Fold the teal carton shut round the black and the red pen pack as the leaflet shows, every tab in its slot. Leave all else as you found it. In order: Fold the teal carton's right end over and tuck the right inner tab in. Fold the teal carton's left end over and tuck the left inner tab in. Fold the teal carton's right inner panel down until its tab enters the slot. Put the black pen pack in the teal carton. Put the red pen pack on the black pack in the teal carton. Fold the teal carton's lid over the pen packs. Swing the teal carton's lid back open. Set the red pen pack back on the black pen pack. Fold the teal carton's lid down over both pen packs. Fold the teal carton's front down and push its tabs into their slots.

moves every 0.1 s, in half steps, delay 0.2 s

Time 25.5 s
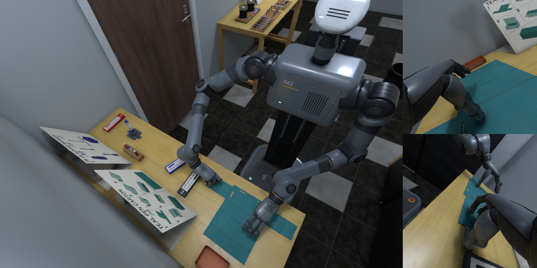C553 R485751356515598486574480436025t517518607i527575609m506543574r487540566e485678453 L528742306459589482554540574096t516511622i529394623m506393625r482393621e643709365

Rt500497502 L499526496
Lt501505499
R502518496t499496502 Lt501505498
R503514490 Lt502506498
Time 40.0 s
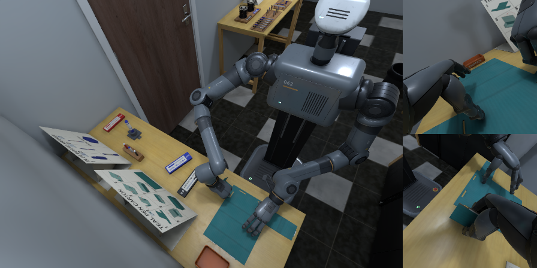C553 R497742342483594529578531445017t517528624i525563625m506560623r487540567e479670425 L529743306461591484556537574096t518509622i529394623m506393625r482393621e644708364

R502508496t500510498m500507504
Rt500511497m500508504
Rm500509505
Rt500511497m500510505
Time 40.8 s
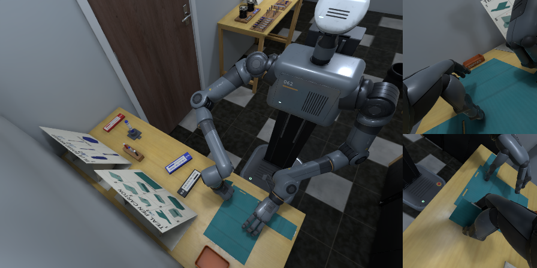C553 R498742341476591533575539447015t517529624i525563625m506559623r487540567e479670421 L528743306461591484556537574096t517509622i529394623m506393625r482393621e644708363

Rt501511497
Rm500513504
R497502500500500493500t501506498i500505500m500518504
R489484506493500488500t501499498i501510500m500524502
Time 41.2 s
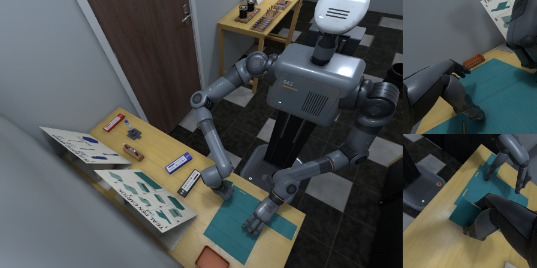C553 R497742341476591533575539447016t516530624i525563625m506561624r487540567e479670421 L528743306461591484556537574096t517509622i529394623m506393625r482393621e644708363

R483466510488502481500t501490499i501514500m500527499
R483446508484504475500t500485500i501511500m500510497
R484434509478504474500t500486501m500496498
R482430516472504479500m500490499 L496524495
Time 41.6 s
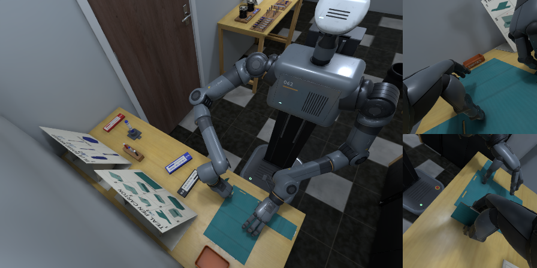C553 R496738342483595528578530445034t517529622i526573625m506585627r487540567e478669426 L528743306461591484556537574096t518510622i529394623m506393625r482393621e644708363

R471442532465504484500t500496501
R456468551460502490500
R448498564455498494500
R453524563451496495500
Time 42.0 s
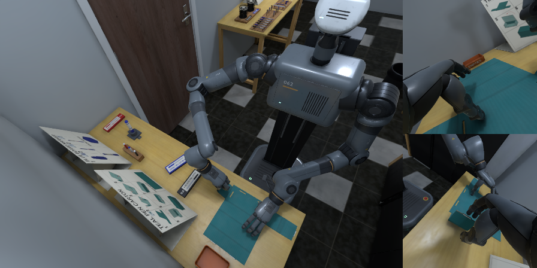C553 R493723346499600507579505439048t517515623i526579625m506580624r487540567e475664443 L528743306461591484556537574096t518510622i529394623m506393625r482393621e644708363

R465532546459496496500
R480520523480498497500
R493508500 L498524494
hold
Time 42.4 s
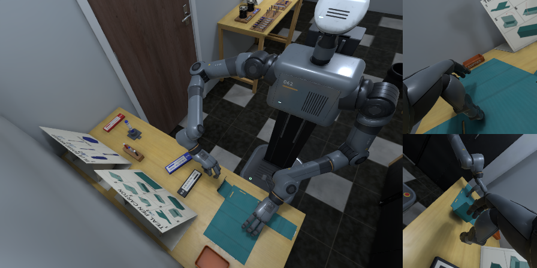C553 R485724357503597476580483442048t517515623i526579625m506580624r487540567e480661465 L528743306461591484556537574096t517510622i529394623m506393625r482393621e643708363

hold
L499524496
hold
hold
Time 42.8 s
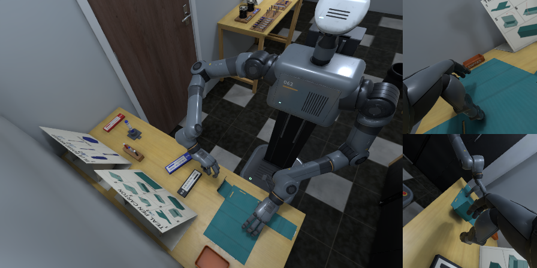C553 R484725358503596471580480443048t517515623i526579625m506580624r487540567e480661466 L528743306461591484556537574096t517510622i529394623m506393625r482393621e644708363

hold
Lt504499500
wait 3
R496504498e497494500 L496524495
hold
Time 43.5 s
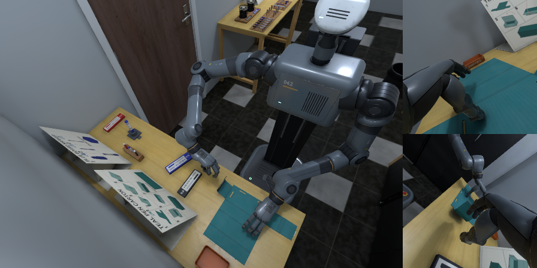C553 R484725358504596471580480443048t517515623i526579625m506580624r487540567e480661466 L529743306461591484556537574096t518509622i529394623m506393625r482393621e644708364

hold
hold
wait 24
R503520490490496487500
R511538484482492476500
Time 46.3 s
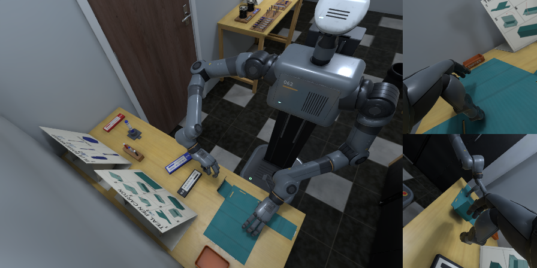C553 R484725359504596471580480443048t517515623i526579625m506580624r487540567e480660466 L528743306461591484556537574096t518509622i529394623m506393625r482393621e644709363

R526538475482492476500
R539530465486494481500
R548528461492496486500 L498524494
R548530461
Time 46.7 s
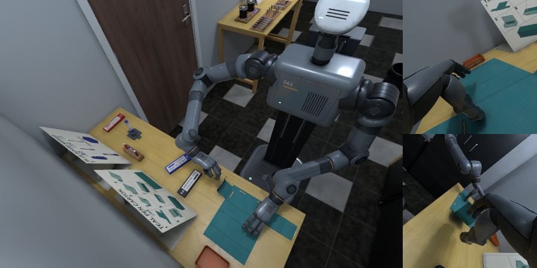C553 R488731356517591462579464450048t517515623i526579625m506580624r487540567e483670463 L528743306461591484556537574096t517510622i529394623m506393625r482393621e644709363

R542532466501502502500e504516479
R536532471505502506500e498506481
R526528475508504511500
R517522480511504514500 Lt503499501
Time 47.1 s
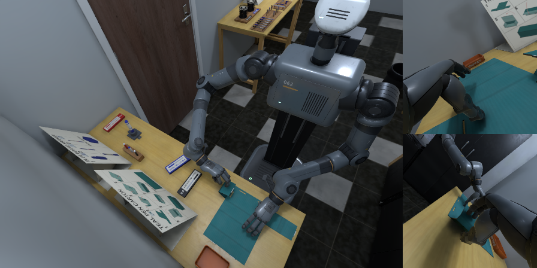C553 R497736349523588459577458453048t517515623i526579625m506580624r487540567e485677458 L528743306461591484556537574096t518510622i529394623m506393625r482393621e644708363

R509512488507502510500
hold
hold
hold
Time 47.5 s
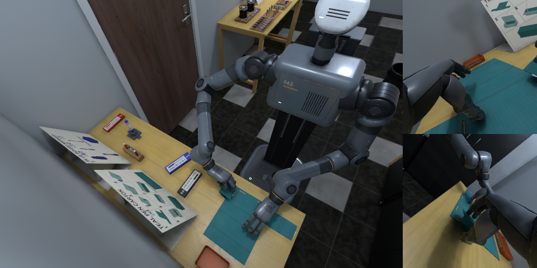C553 R503741344515592464579468448048t517515623i526579625m506580624r487540567e484677454 L528743306461591484556537574096t517510622i529394623m506393625r482393621e644708363

hold
hold
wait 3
R504508492506502508500t500502500m500498500
R514512485512504516500t500508500m500492500
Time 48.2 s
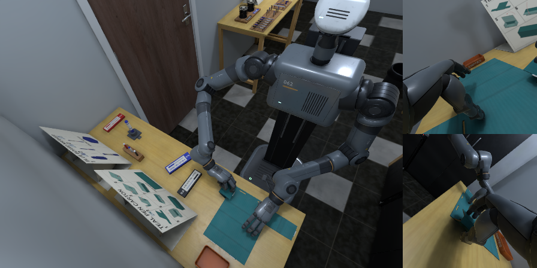C553 R503741344514592464579468448048t517515623i526579625m506580624r487540567e484677455 L528743306461591484556537574096t517510622i529394623m506393625r482393621e644708363

R516514481516506521500t500511500m500488500
R516516481518508524500t500511500m500489500
R516508481518506524500t500499500i500498500m500502500
R517502482517506522500t500502499i500496500m500502499r500500498
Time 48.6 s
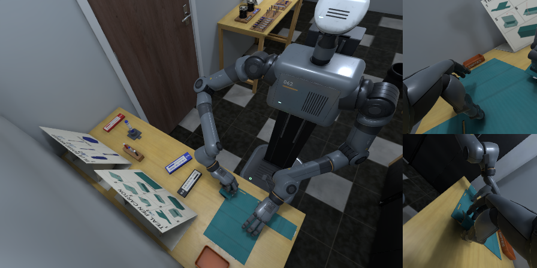C553 R506743343504596471581480444038t517521624i526579625m506573624r487540567e482675452 L528743306461591484556537574096t517509622i529394623m506393625r482393621e644708363

R515502484514506519500t500503499i500495500r500500497
R514502485512506516500t501508498i499493499m500495499r500500497
R508502487510504507500t501509498i500494499m500494499r500500497
R503502490509500498500t501510498i500494499m500494499r500500497
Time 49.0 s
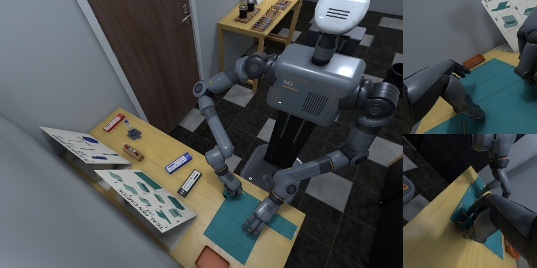C553 R509744340488598483580499440035t517523623i526576625m506572624r487540565e482676445 L528743306461591484556537574096t517509622i529394623m506393625r482393621e644708364

R498502494508498491500t501511498m500495499r500500497
R495502496509500488500m500495499r500500497
R493502498510500490500t501512498i500497500
R493504498511500492500i500497500m500495499r500501498
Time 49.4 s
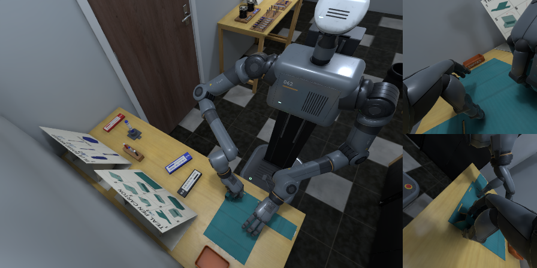C553 R510743339484598490579507439028t517525623i526570624m506569624r487540561e482677441 L528743306461591484556537574096t517509622i529394623m506393625r482393621e644708363

R495504496t501511498i500496500m500494499r500501498
R496504498503500498500t501511497
Rt501512497m500494499r500501499
R498504497i500497499
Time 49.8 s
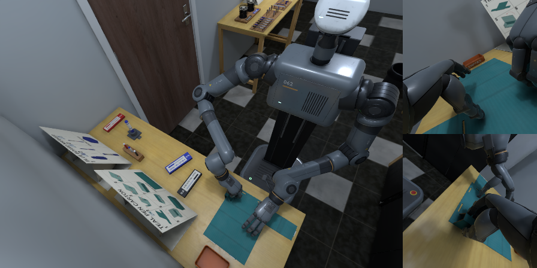C553 R509743339491600497579506439025t517527623i526569624m506568624r487541558e481676439 L528743306461591484556537574096t517509622i529394623m506393625r482393621e644708363

hold
hold
hold
hold
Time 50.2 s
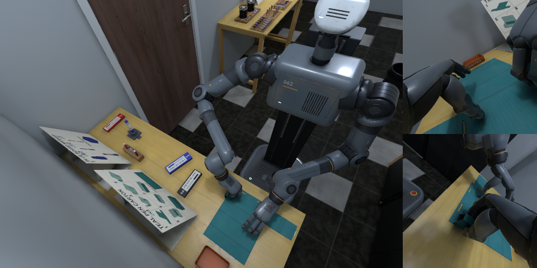C553 R509743339491600497579505439024t517527623i525567624m506567624r487542557e481676439 L528743306461591484556537574096t517509622i529394623m506393625r482393621e644708363

hold
Lt504500500
hold
hold
Lt504499500
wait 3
R498504497 L496524495t504498501
hold
Lt504498501
R501502494
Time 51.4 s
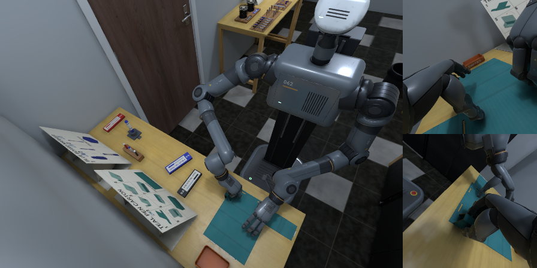C553 R509743339491600497579505439023t517527623i525567624m506566624r487542557e481676439 L528743306461591484556537574096t517510622i529394623m506393625r482393621e644708363

R506500491
R506500491
R504500492t500512497m500496499r500501499
R501500494i500499500 L498524494
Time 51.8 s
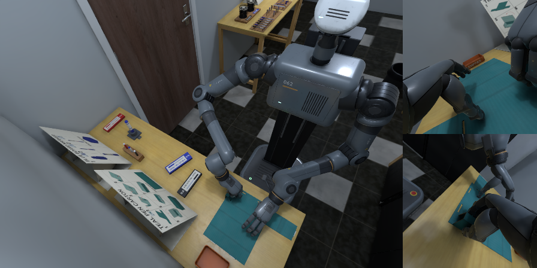C553 R510743339491600498579505439023t517527623i525567624m506566624r487542557e481676438 L528743306461591484556537574096t517509622i529394623m506393625r482393621e644708363

R496502498
R493502500t500513497i500498500m500495499
R493502500i500497499 Lt505498501
Ri500497499m500494498
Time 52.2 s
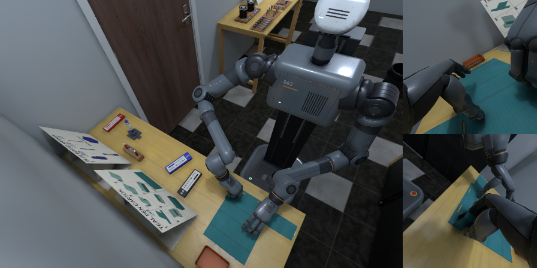C553 R510743339491600498579505439021t517529623i525566624m506566624r486543556e481676438 L528743306461591484556537574096t517510622i529394623m506393625r482393621e644708363

R498502497i500497500m500495499 L499524496
Lt505498500
Rt501509498i500498500 Lt505499500
Rt501508498m500496499 Lt504498500
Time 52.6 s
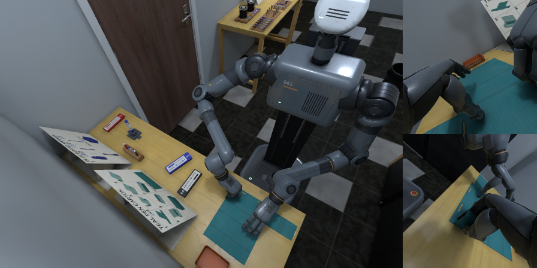C553 R509743339491600498579505439015t517532622i525564623m506563624r486543556e481676439 L528743306461591484556537574096t517510622i529394623m506393625r482393621e644708363

Rt501506499 Lt504498501
Rt500504499i500501500m500498499
Rt500502500m500499500r500500501
R498502497i500502501r500499502 L496524495
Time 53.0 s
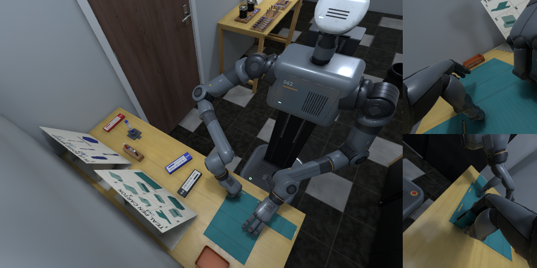C553 R509743339491600498579506439014t517532623i525563624m506562624r486543556e481676439 L528743306461591484556537574096t518510622i529394623m506393625r482393621e644708363

Rt501501500m500499500r500499503
Ri500502501m500500499r500499503
Rt500501500i500501500r500499503
Rt500501500i500501500r500499503
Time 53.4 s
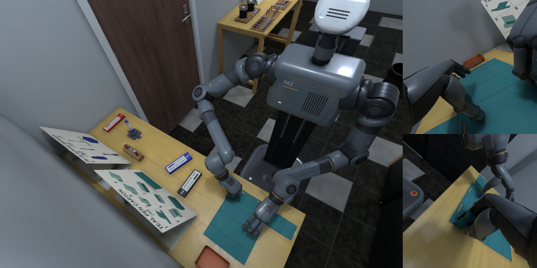C553 R509743339491600498579505439017t517530623i525565624m506563625r487542558e481676439 L528743306461591484556537574096t518510622i529394623m506393625r482393621e644708363

R498510497503500498500t500501500m500500501r500499503
R496516495506500495500m500500501r500500503
R496518495
R496518498t500501500i500499500m500501500r500500503 Lt504499500
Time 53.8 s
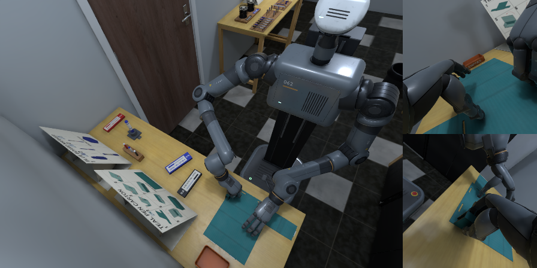C553 R509744339492600499579505439020t517529624i525566625m506564625r487541562e481676438 L528743306461591484556537574096t518509622i529394623m506393625r482393621e644708363

R494518499r500500503
Rt500502499r500500504 Lt504499500
Ri500499500r500500504
R496518498r500500505
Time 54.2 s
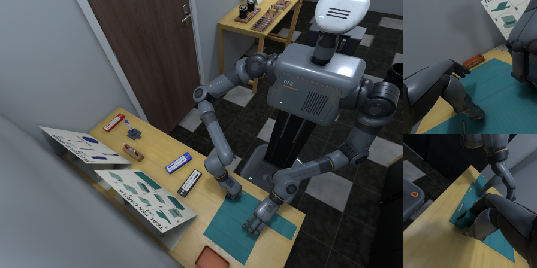C553 R510745339493600499579505439021t517528624i525565625m506564625r487541563e481676437 L529743306461591484556537574096t518509622i529394623m506393625r482393621e643708364

Rr500500506
Rt500503499r500500506
Rr500500507
Rt500504499
Rr500501507
hold
Rt500505500r500502506
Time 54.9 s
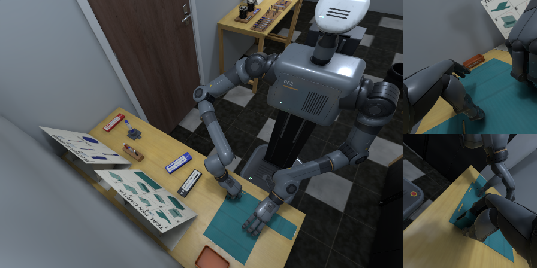C553 R510744339492600498579505439021t517528623i525564625m506565625r487539565e481677437 L529743306461591484556537574096t518509622i529394623m506393625r482393621e643708364

Rr500503506
hold
R494520499
Rt500504499
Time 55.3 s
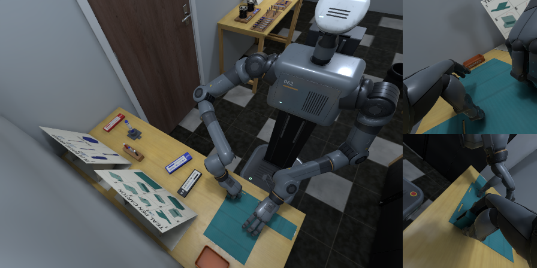C553 R510744339492600497579504439020t517528624i525564625m506565625r487539567e481677438 L529743306461591484556537574096t518509622i529394623m506393625r482393621e643708364

Rr500501504
Rr500501503
L497524492
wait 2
Rr500500503 Lt503498501
hold
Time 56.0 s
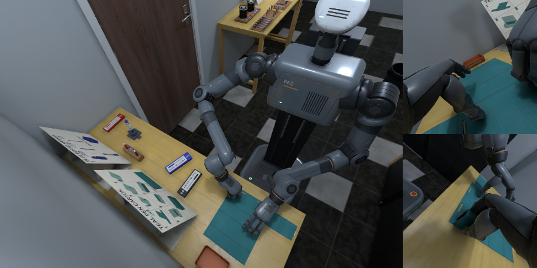C553 R510744339492600497579504439019t517529624i525564625m506565625r487540567e481676438 L529743306461591484556537574096t518509622i529394623m506393625r482393621e644708364

R493520500t501504498r500500502 L494524495
Lt502498501
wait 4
Rt500505500r500500502
hold
Lt503499500
Rr500499502
hold
Rr500499501
Rt501505499
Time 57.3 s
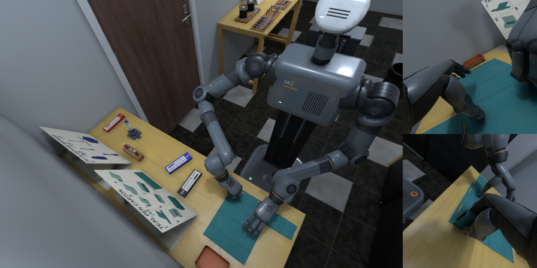C553 R510744339492600498580505440019t517529624i525564625m506565625r487540567e481676437 L529743306461591484556537574096t517509622i529394623m506393625r482393621e643709364

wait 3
Rt501505498
R493520500505502496500
hold
hold
Rt501506499
Rt501504499i500502500m500502500
R494518502504502499500t501501499i500505500m500505500
R494514502501502502500t501500499 L498524494
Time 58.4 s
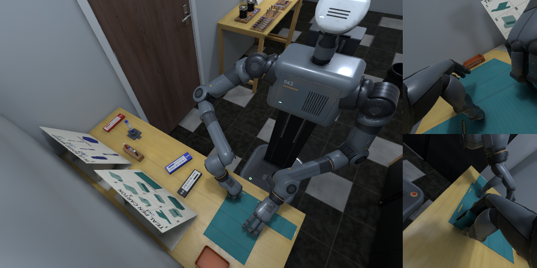C553 R510744338493600498580504440020t517528623i525564625m506565625r487540566e481677437 L528743306461591484556537574096t517509622i529394623m506393625r482393621e643708364

R494512502500502500500t500500499
R494508502t500499500r500500501
R492498503
R492486503500500497500t500498501 L496524495
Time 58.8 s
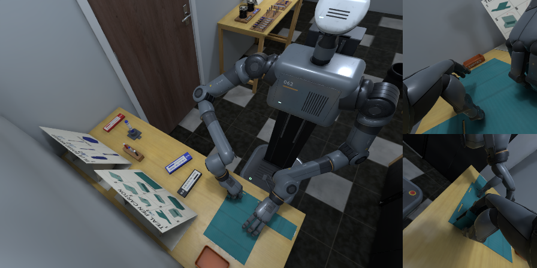C553 R510744338491600496579504439026t517527623i526569625m506569625r487540567e481677438 L529743306461591484556537574096t518509622i529394623m506393625r482393621e644709364

R494474499496500495500t500498501
R496468498497500492500r500500499
R496466495498500494500 L498524494
R496466495
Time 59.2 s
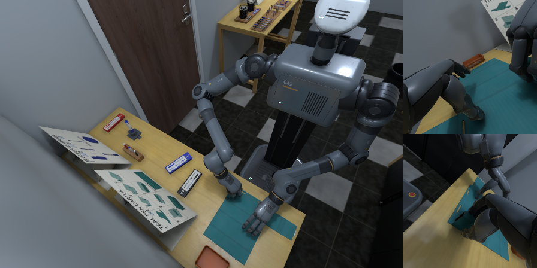C553 R509741339493600495579503439028t517525623i526569625m506570625r487540568e481675440 L528743306461591484556537574096t517509622i529394623m506393625r482393621e644709364

R495464496e488478501
R496464498
R496476498
hold
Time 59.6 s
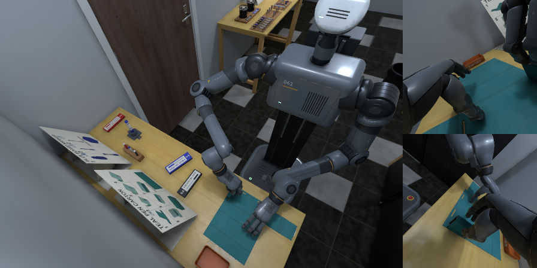C553 R509731339495600494579500439029t517524624i526569625m506570625r487540567e479671441 L528743306461591484556537574096t517510622i529394623m506393625r482393621e644708364

hold
hold
hold
hold
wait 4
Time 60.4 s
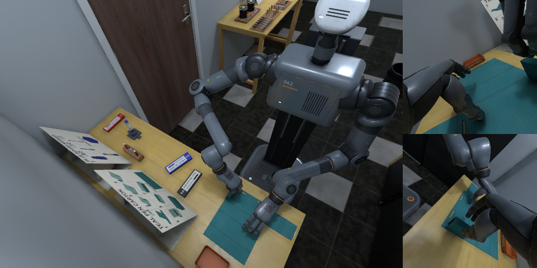C553 R509729339496600494579500439029t517524624i526569625m506570625r487540567e478670441 L528743306461591484556537574096t517510622i529394623m506393625r482393621e644708364

hold
hold
hold
hold
L496524495
hold
hold
hold
hold
Lt504499500
R496502498
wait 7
R498512501489500508500t500499500i500501500
R502524506479500516500t500497500i500502500m500502500
R503544508481500514500i500502500
R502556506486500511500
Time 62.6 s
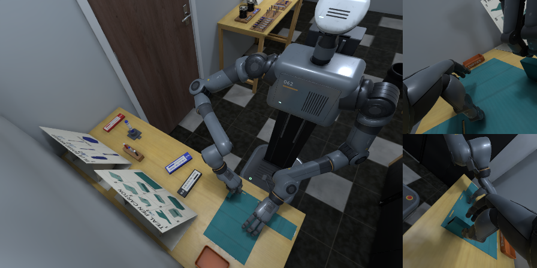C553 R509730339493599491579500439029t517524624i526569625m506570625r487540567e478670443 L528743306461591485556537574096t517510621i529394623m506393625r482393621e643708364

R500542500492500506500
R498518497497498502500 L498524494
hold
Lt504499501
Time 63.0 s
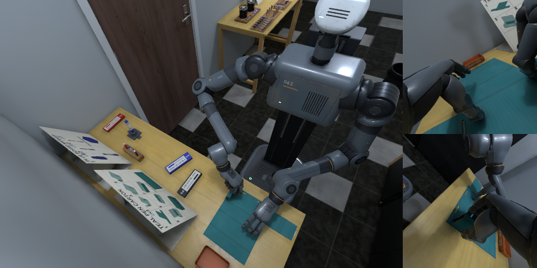C553 R510738341484597480579500439034t517522624i526571625m506572625r487540567e481674448 L528743306461591484556537574096t517509621i529394623m506393625r482393621e643708364

hold
Rt500504500i500497500m500496500
R494502499t500510500i499491500m500490500 L498524494
R493502500t500513500i499488500m500487500
R491504502t500502500i500499500m500499499
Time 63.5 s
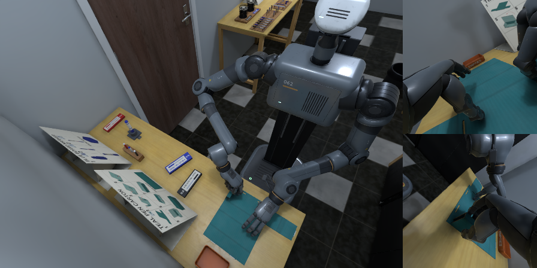C553 R510739341484596479580500440032t517522624i526571625m506571625r487540567e481674449 L528743306461591484556537574096t517510622i529394623m506393625r482393621e644708364

Rt500502498i500502499m500501498r500500499
Rt501510496i500499498m500498497r500500497
Rt502517494i500493498m500493497 L496518495
Rr500500497 L498496494
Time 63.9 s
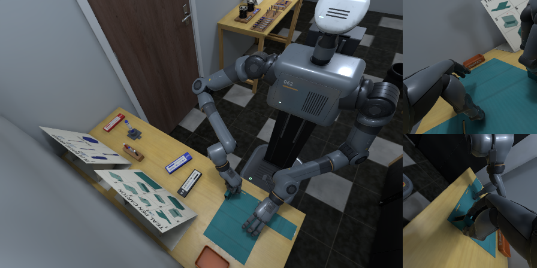C553 R509739341484596479580500440018t517530623i525565624m506565624r487540566e481673449 L528743306461591484556537574096t518510622i529394623m506393625r482393621e644708364

R499500498t502515495i499492498m500491497r500500497 L502476496495498506500
R502500509r500500497 L516468501496510501500t500501500
R504498519t502515495i499491497m500491497r500500497 L532476509500524493500t497503500e558478444
R508498527t502516495r500500497 L538482511501530492500t496504500e566468428
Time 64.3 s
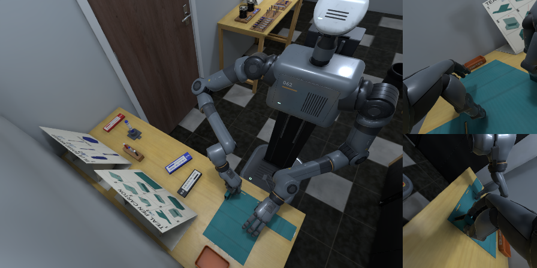C553 R508739341485597479580500440014t517533622i525563624m506563623r487540562e481673449 L529740306460590484556538573096t521509622i529394623m506393625r482393621e644708364

R505500529 L537486512503530490500
R501502532i499492498r500501498 L534486512502530489500
R501502532 L535486513503530488500
R503502528 L537486512503530488500
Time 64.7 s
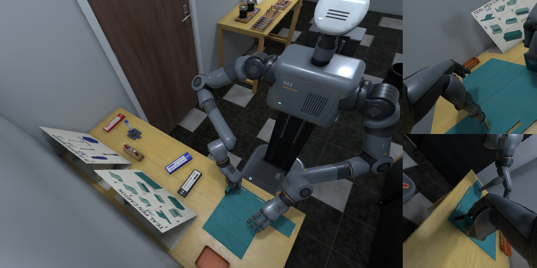C553 R510738347484597479580500440014t517533622i525563624m506563623r487540559e481672454 L537736308464593492573533560096t517513622i529394623m506393625r482393621e657702351

R501500522t501516495r500501499 L537486512503530488500
R501500512 L537486512503530488500
L534488512503528488500
L520492507502516493500
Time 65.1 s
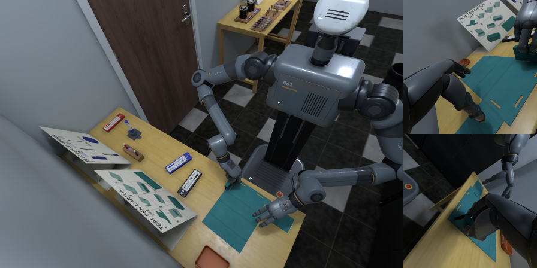C553 R510738353484597479580500440014t517533622i525563624m506563624r487541557e481669459 L545733311472596501587525542096t517513622i529394623m506393625r482393621e667690336

hold
hold
L500500500500502500500
hold
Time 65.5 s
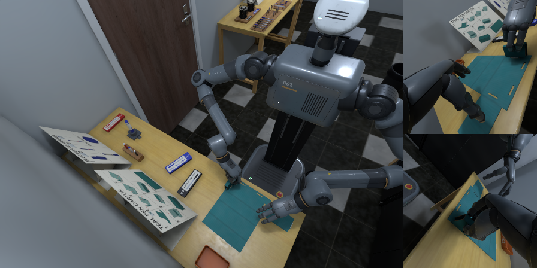C553 R510739353484597479580500440014t517533623i525563624m506563624r487542557e481669460 L549732312476597505592521534096t517513622i529394623m506393625r482393621e671680329

hold
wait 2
R501498502
R502498503 L500498500
hold
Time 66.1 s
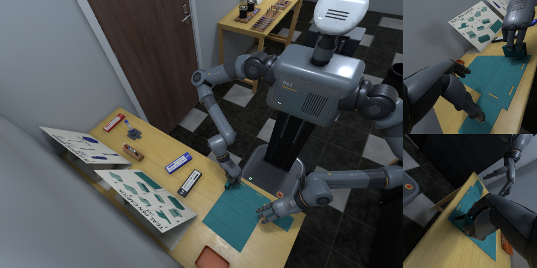C553 R510739353485597479580500440014t517533623i525563624m506563624r487542557e481669460 L549732312476597505592521533096t517513622i529394623m506393625r482393621e671680329

hold
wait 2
Lm500513500r500505501
Lm500539491r502527499
Li500501500m500556469r505559478
